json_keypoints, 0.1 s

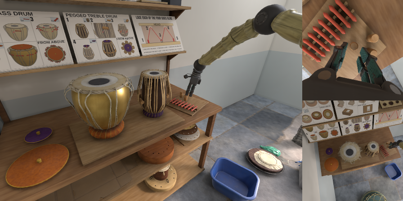R 922 -569 84, 17 11 -98, 50 -87 0, 38. Base. Camera 347 424 581, 63 -62 -46, -70 -72 1
{"arm": {"points": [901.1, -581.6, 201.3, 907.5, -543.7, 83.9, 936.7, -594.1, 83.7]}, "base": [0.0, 0.0, 0.000]}

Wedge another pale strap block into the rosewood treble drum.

{"arm": {"points": [900.0, -582.3, 185.2, 906.5, -544.4, 67.8, 935.4, -595.0, 67.5]}}
